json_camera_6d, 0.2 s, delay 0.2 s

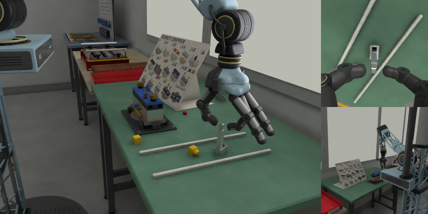R 178 55 778, -1 93 36, 77 24 -59, 30, tips 0 -28 158, 30 125 157, 0 26 160, -30 124 157. Base. Camera 423, 1 -93 -36
{"arm": {"position": [0.178, 0.055, 0.778], "rotation": [0.641, -0.271, 0.718, 0.767, 0.245, -0.593], "gripper": 0.030, "thumb": [0.000, -0.028, 0.158], "index": [0.030, 0.125, 0.157], "middle": [0.000, 0.026, 0.160], "ring": [-0.030, 0.124, 0.157]}, "base": [0.000, 0.000, 0.000]}

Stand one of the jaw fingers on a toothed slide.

{"arm": {"position": [0.177, 0.088, 0.790], "rotation": [0.640, -0.271, 0.719, 0.768, 0.244, -0.592], "gripper": 0.030, "thumb": [0.000, -0.028, 0.158], "index": [0.030, 0.124, 0.157], "middle": [0.000, 0.026, 0.160], "ring": [-0.030, 0.124, 0.157]}, "base": [0.000, 0.000, 0.000]}
